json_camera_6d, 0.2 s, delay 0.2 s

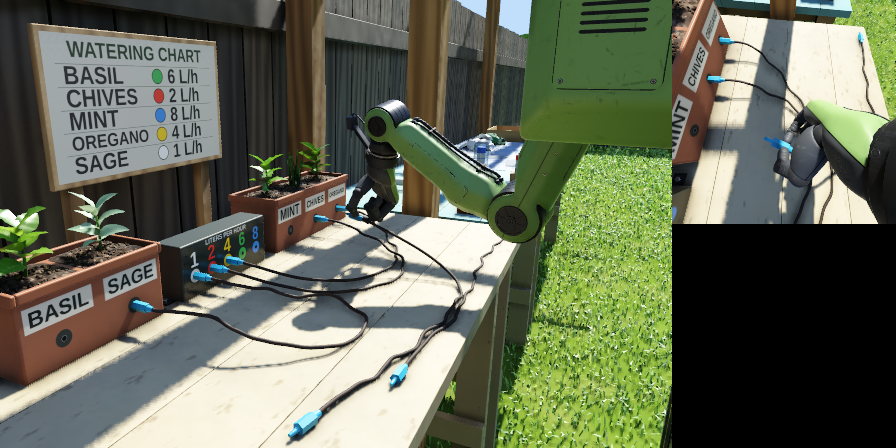R 41 -5 1084, -56 82 12, 61 31 73, 1, tips 19 36 105, 18 59 107, 7 45 63, -10 43 56. Base. Camera 370, 0 -96 -26
{"arm": {"position": [0.041, -0.005, 1.084], "rotation": [-0.559, -0.485, 0.673, 0.608, 0.312, 0.730], "gripper": 0.001, "thumb": [0.019, 0.036, 0.105], "index": [0.018, 0.059, 0.107], "middle": [0.007, 0.045, 0.063], "ring": [-0.010, 0.043, 0.056]}, "base": [0.000, 0.000, 0.000]}

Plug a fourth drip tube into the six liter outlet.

{"arm": {"position": [-0.038, 0.024, 1.023], "rotation": [-0.733, -0.386, 0.560, 0.414, 0.400, 0.818], "gripper": 0.000, "thumb": [0.021, 0.057, 0.091], "index": [0.023, 0.037, 0.091], "middle": [0.007, 0.045, 0.062], "ring": [-0.010, 0.043, 0.056]}, "base": [0.000, 0.000, 0.000]}
